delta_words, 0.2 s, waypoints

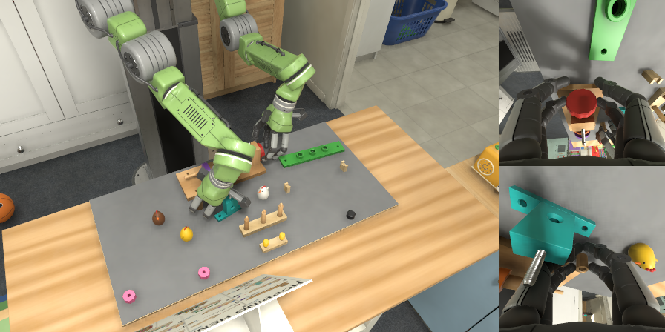R -100 837 599, -32 93 15, -44 0 -90, 0, tips 18 -5 147, 18 9 147, -18 18 147, -18 -18 147. L 63 817 783, -27 95 -19, 40 -7 -91, 36, tips 18 26 147, 18 -26 146, -18 -30 147, -18 30 147. Base. Camera 869, 2 75 66, 100 -2 0

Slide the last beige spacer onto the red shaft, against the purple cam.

R down 1 away 1 tipaway 0t500507496i500487493m500486495r500514495 L right 0 tipleft 1 open 1t500500500i500500500m500540483r500460483 B500500500
